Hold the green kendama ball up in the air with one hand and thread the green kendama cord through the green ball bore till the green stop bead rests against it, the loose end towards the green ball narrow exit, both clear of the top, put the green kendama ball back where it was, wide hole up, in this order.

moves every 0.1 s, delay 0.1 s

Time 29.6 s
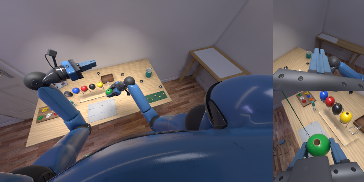C559 R443655345425566503504500600058e532646284 L445578344573517566567500426003e422636270

hold
hold
hold
hold
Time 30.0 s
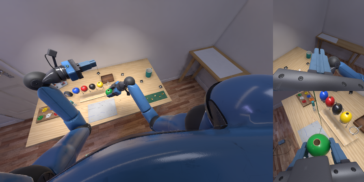C559 R443655345425566503504500600058e532646284 L445578344573517566567500426003e422636270

hold
hold
hold
hold
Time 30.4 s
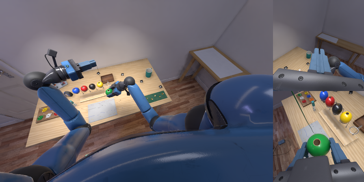C559 R443655345425566503504500600058e532646284 L445578344573517566567500426003e422636270

hold
hold
hold
hold
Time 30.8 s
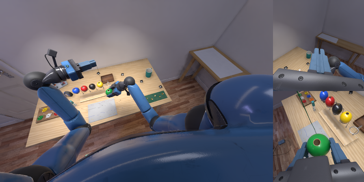C559 R443655345425566503504500600058e532646284 L445578344573517566567500426003e422636270

hold
hold
hold
hold
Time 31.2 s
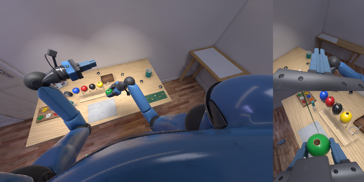C559 R443655345425566503504500600058e532646284 L445578344573517566567500426003e422636270

hold
hold
hold
hold
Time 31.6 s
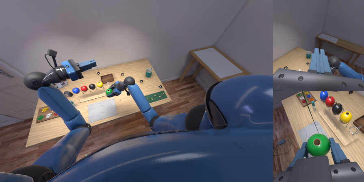C559 R443655345425566503504500600058e532646284 L445578344573517566567500426003e422636270

hold
hold
hold
hold
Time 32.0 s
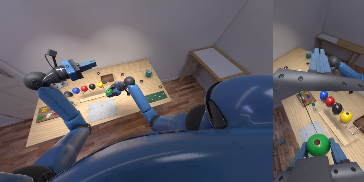C559 R443655345425566503504500600058e532646284 L445578344573517566567500426003e422636270

hold
hold
hold
hold
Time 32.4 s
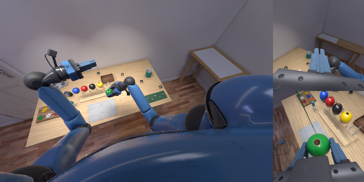C559 R443655345425566503504500600058e532646284 L445578344573517566567500426003e422636270

hold
hold
hold
hold
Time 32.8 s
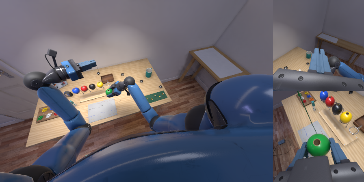C559 R443655345425566503504500600058e532646284 L445578344573517566567500426003e422636270

hold
hold
hold
hold
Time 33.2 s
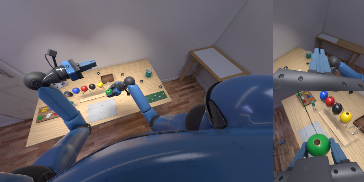C559 R443655345425566503504500600058e532646284 L445578344573517566567500426003e422636270

hold
hold
hold
hold
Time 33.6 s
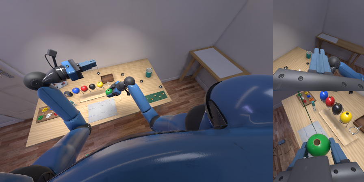C559 R443655345425566503504500600058e532646284 L445578344573517566567500426003e422636270

hold
hold
hold
hold
